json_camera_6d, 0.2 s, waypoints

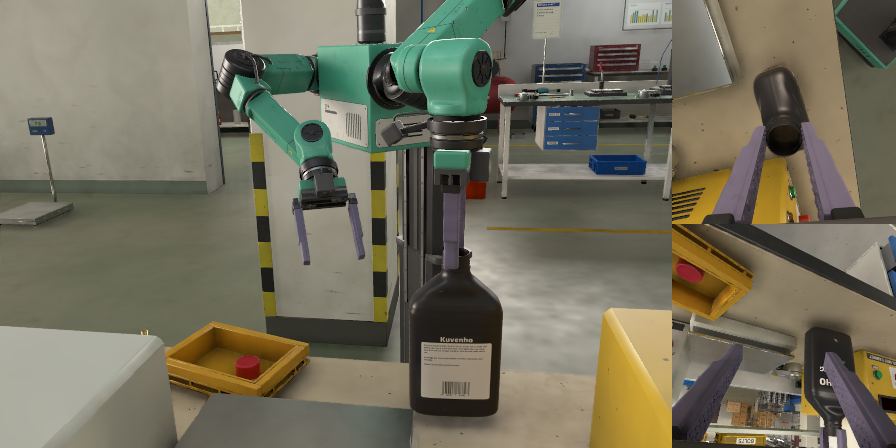R -4 50 957, 16 87 -46, 98 -9 17, 80. L 151 37 739, 4 95 29, 34 -29 89, 33. Camera 503, -4 -95 -29
{"right": {"position": [-0.004, 0.050, 0.957], "rotation": [-0.106, 0.478, 0.872, 0.981, -0.093, 0.171], "gripper": 0.080}, "left": {"position": [0.151, 0.037, 0.739], "rotation": [-0.938, -0.065, 0.341, 0.345, -0.289, 0.893], "gripper": 0.033}}

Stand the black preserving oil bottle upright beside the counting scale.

{"right": {"position": [-0.004, 0.050, 0.957], "rotation": [-0.106, 0.480, 0.871, 0.981, -0.092, 0.170], "gripper": 0.080}, "left": {"position": [0.174, 0.044, 0.710], "rotation": [-0.996, 0.015, 0.090, 0.082, -0.297, 0.951], "gripper": 0.000}}
